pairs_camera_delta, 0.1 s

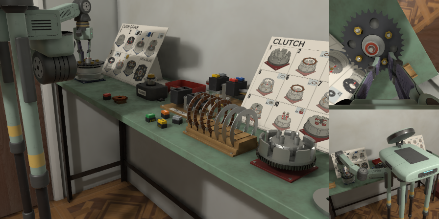R -402 -264 1589, -1 95 31, -100 -2 4, 20. Base. Camera 356, 1 -95 -31

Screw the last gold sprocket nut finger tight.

position x=+0 y=+1 z=+1 rotation rx=+0.2 ry=-25.7 rz=-8.4 grip=+1 | base forward=+0 left=+0 turn_left=+0.0
